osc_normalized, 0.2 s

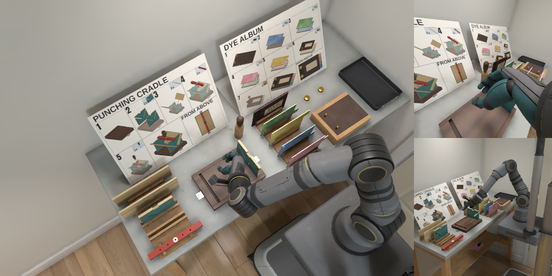R 440 227 145, 58 23 -78, 41 -91 3, 21, tips 12 23 105, 18 57 106, 3 57 105. Base. Camera 114 464 1155, 38 -22 -90, -55 -83 -3

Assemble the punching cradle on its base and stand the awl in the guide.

[0.025, 0.321, -0.031, 0.005, 0.001, 0.407, 0.46, 0.000, 0.000, 0.000, 0.000, 0.000, 0.000, 0.000, 0.000, 0.000, 0.000, 0.000, 0.000]
